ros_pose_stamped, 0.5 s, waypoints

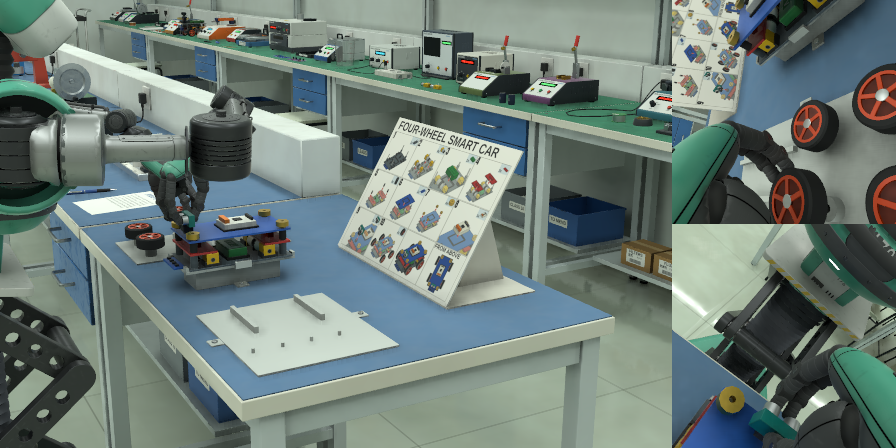R 370 5 131, -2 1 -100, -100 -6 1, 16, tips 15 32 124, 23 63 125, 6 62 125, -10 43 56, -22 42 51. L 441 291 68, 26 14 -95, -50 87 -1, 51, tips 16 -12 124, 24 -79 125, 7 -78 125, -10 -42 57, -22 -42 51. Base. Camera -136 -1624 583, 43 86 -27, 89 -45 -1
right_pose: {position: {x: 0.3703, y: 0.0049, z: 0.1313}, orientation: {x: 0.727, y: -0.686, z: -0.008, w: 0.003}}
right_gripper: {position: 0.0160}
right_thumb: {thumb_x: 0.0152, thumb_y: 0.0317, thumb_z: 0.1237}
right_index: {index_x: 0.0230, index_y: 0.0632, index_z: 0.1248}
right_middle: {middle_x: 0.0063, middle_y: 0.0623, middle_z: 0.1248}
right_ring: {ring_x: -0.0098, ring_y: 0.0430, ring_z: 0.0561}
right_little: {little_x: -0.0219, little_y: 0.0418, little_z: 0.0507}
left_pose: {position: {x: 0.4414, y: 0.2913, z: 0.0684}, orientation: {x: -0.255, y: 0.955, z: 0.036, w: 0.147}}
left_gripper: {position: 0.0514}
left_thumb: {thumb_x: 0.0155, thumb_y: -0.0120, thumb_z: 0.1244}
left_index: {index_x: 0.0237, index_y: -0.0786, index_z: 0.1255}
left_middle: {middle_x: 0.0066, middle_y: -0.0781, middle_z: 0.1250}
left_ring: {ring_x: -0.0097, ring_y: -0.0416, ring_z: 0.0566}
left_little: {little_x: -0.0220, little_y: -0.0418, little_z: 0.0508}
base: {forward: 0.0000, left: 0.0000, turn_left: 0.000}

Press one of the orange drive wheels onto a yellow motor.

right_pose: {position: {x: 0.3708, y: 0.0049, z: 0.1277}, orientation: {x: 0.727, y: -0.687, z: -0.008, w: 0.004}}
right_gripper: {position: 0.0015}
right_thumb: {thumb_x: 0.0172, thumb_y: 0.0507, thumb_z: 0.1175}
right_index: {index_x: 0.0217, index_y: 0.0537, index_z: 0.1218}
right_middle: {middle_x: 0.0063, middle_y: 0.0527, middle_z: 0.1210}
right_ring: {ring_x: -0.0098, ring_y: 0.0432, ring_z: 0.0561}
right_little: {little_x: -0.0214, little_y: 0.0414, little_z: 0.0510}
left_pose: {position: {x: 0.4589, y: 0.2436, z: 0.0955}, orientation: {x: -0.432, y: 0.896, z: -0.030, w: -0.095}}
left_gripper: {position: 0.0363}
left_thumb: {thumb_x: 0.0166, thumb_y: -0.0348, thumb_z: 0.1204}
left_index: {index_x: 0.0225, index_y: -0.0667, index_z: 0.1240}
left_middle: {middle_x: 0.0064, middle_y: -0.0679, middle_z: 0.1227}
left_ring: {ring_x: -0.0107, ring_y: -0.0425, ring_z: 0.0557}
left_little: {little_x: -0.0217, little_y: -0.0418, little_z: 0.0505}
base: {forward: 0.0000, left: 0.0001, turn_left: 0.000}
